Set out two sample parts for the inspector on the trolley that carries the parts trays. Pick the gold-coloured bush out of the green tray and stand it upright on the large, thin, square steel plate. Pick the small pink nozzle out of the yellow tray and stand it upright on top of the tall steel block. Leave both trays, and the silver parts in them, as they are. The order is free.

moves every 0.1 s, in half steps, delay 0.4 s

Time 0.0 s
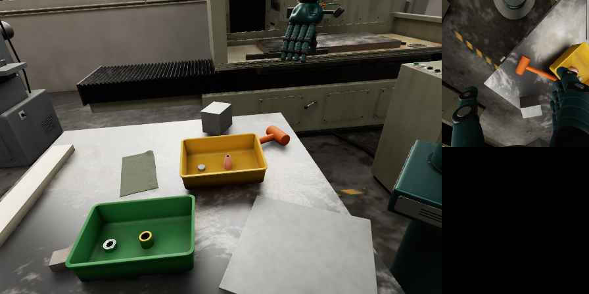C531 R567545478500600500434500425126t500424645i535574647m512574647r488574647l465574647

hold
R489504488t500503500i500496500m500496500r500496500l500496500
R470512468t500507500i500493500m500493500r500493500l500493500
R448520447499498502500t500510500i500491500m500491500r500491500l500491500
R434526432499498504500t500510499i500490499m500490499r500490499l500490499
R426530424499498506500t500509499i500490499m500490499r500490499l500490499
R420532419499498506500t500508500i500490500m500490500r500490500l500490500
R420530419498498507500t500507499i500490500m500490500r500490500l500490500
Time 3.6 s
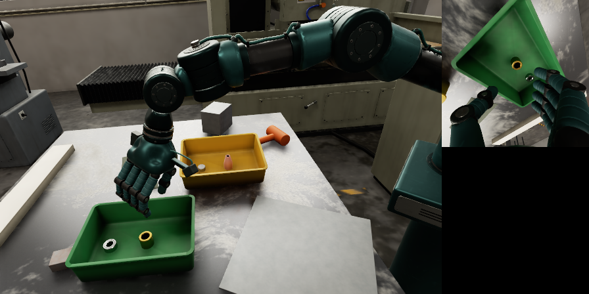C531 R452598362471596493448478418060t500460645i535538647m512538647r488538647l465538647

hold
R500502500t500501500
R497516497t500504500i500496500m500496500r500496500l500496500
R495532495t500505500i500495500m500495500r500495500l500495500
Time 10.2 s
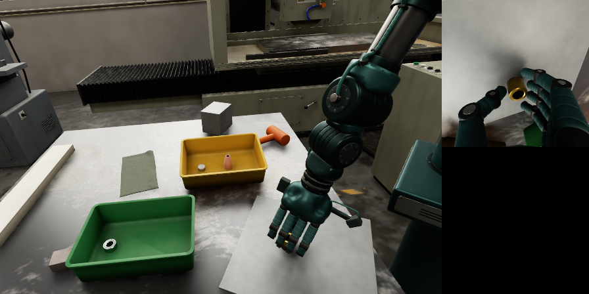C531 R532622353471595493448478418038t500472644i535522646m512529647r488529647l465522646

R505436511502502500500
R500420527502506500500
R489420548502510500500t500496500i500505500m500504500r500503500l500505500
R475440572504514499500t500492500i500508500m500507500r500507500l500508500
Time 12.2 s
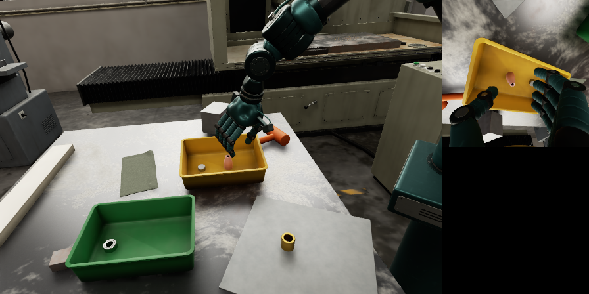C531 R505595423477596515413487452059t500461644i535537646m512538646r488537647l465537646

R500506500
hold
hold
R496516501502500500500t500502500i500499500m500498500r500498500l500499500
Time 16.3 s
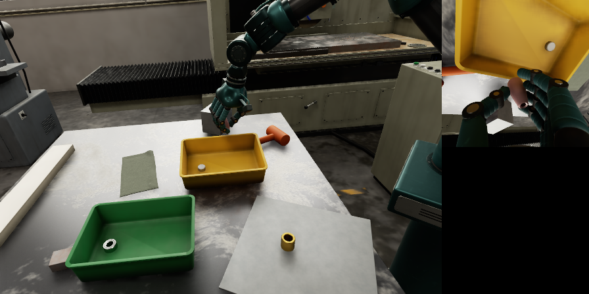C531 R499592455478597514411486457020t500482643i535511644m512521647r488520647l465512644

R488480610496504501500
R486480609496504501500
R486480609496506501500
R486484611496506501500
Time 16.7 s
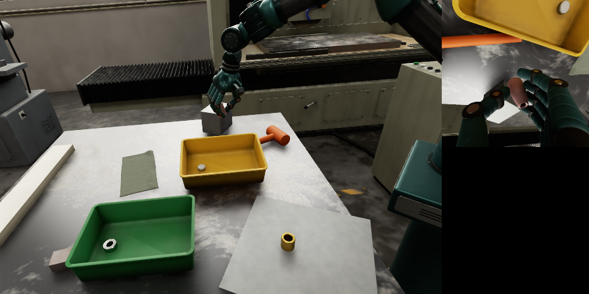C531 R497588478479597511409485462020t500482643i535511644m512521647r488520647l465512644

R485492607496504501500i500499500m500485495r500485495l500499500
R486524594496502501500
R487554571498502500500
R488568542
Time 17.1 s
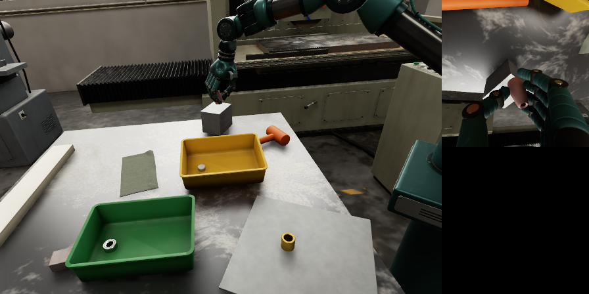C531 R494584500479597509408483465020t500482643i535511644m512521647r488520647l465512644

R492558516
R497540505
R500524500500500500500
R498512500
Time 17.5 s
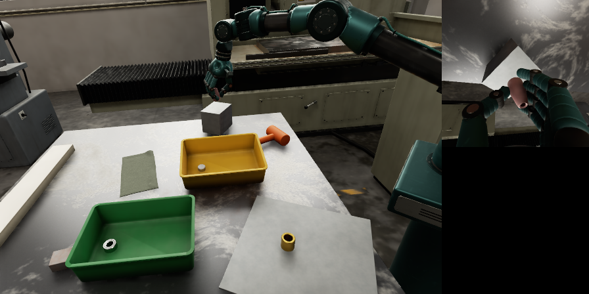C531 R491592515479598507407483467020t500482643i535510644m512521647r488520647l465511644

hold
R500502500
hold
hold
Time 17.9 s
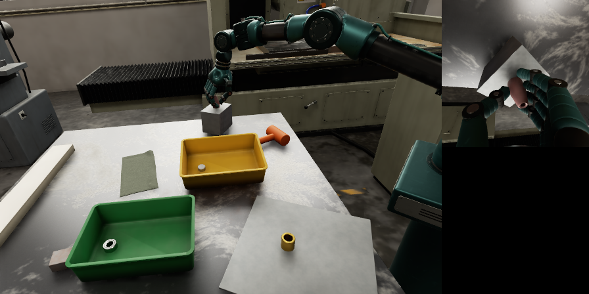C531 R491598515479597508407483467020t500482643i535510644m512521647r488520647l465511644

Rt500508497m500492498r500492498
R500504500t500499500m500499500r500499500
Ri500501500m500501500r500501500l500501500
R498504499
R498502499t500500499i500502500m500501500r500501500l500502500
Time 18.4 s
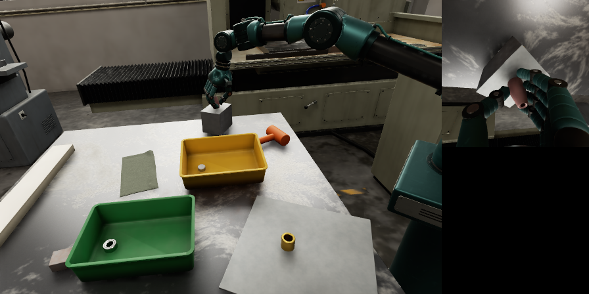C531 R491598515479597508407483467020t500482643i535510644m512521647r488520647l465511644

R498500499t500499500i500502500m500501500r500501500l500502500
R498498499t500495500i500506501m500505500r500505500l500506501
R498496499t500489501i500513502m500509500r500509500l500513502
R498494500t500486501i500517502m500510500r500510500l500516502
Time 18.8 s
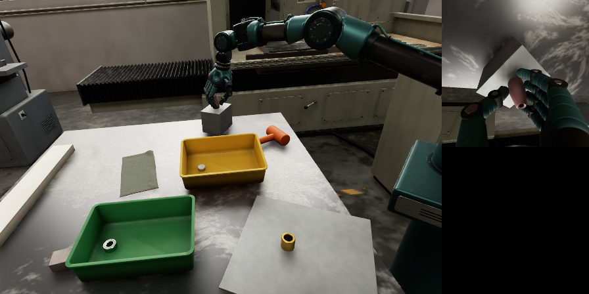C531 R491599515479597508407483467024t500480643i535511644m512522647r488522647l465512644

R500492500t500486501i500517502m500510500r500510500l500517502
R502476500t500487500i500515501m500509499r500509499l500514501
R504456499t500491500r500506499
R506430499m500502500l500505500
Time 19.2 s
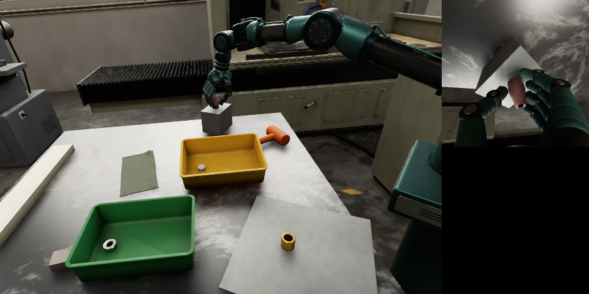C531 R490598515479598508407483467036t500474644i535520645m512529647r488528647l465520645

R511414495r500501500
R522404488
R534410481i500501500l500501500
R539426476
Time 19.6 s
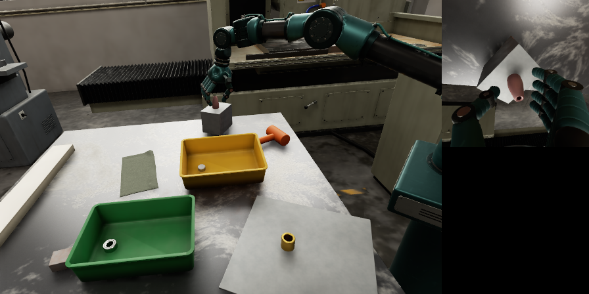C531 R491592515479597508407483467058t500462644i535536647m512538646r488538646l465536647

R539450474
R524476482
hold
R500500500
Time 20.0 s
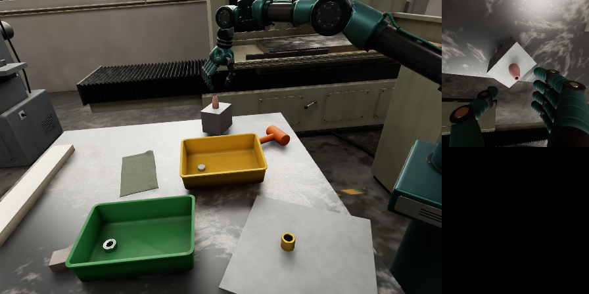C531 R496574512479597508407482467060t500460644i535537647m512538647r488538646l465537647

hold
hold
hold
hold
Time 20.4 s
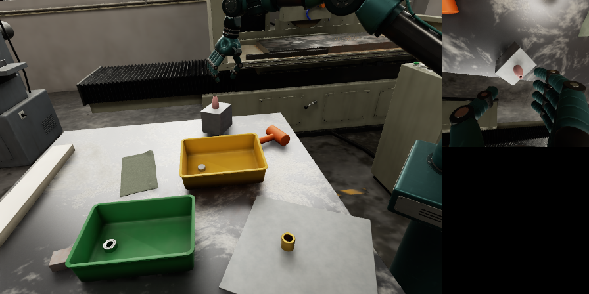C531 R500569509479597508407483467060t500460644i535538647m512538647r488538647l465538647

hold
hold
hold
hold
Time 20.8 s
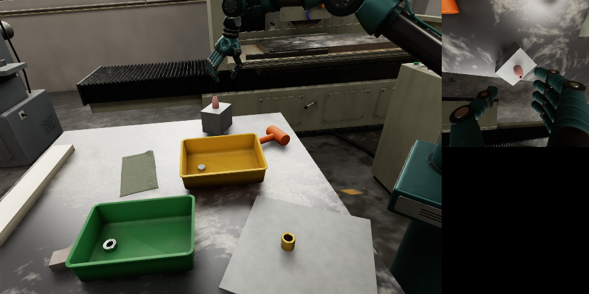C531 R500569509479597508407483467060t500460644i535538647m512538647r488538647l465538647

hold
hold
hold
hold
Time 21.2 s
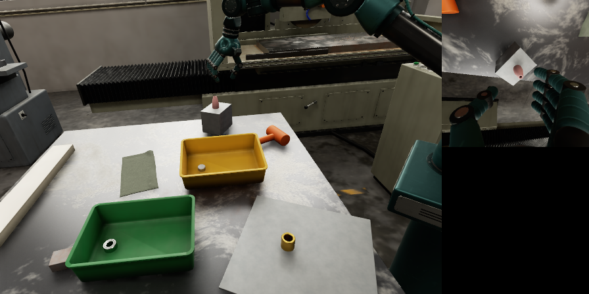C531 R500569509479597508407483467060t500460644i535538647m512538647r488538647l465538647

done
